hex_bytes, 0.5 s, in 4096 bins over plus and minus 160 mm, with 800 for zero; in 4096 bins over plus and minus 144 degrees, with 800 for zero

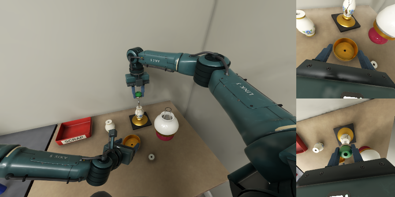R -53 337 499, 1 100 0, 95 -1 31, 35. L -93 480 298, 23 60 77, 96 0 -28, 79. Base. Camera 533, 0 59 81, 100 0 0

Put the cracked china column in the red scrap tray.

A5D91D86D800800800C1AC427EFA1B85B76B7A3512800800800
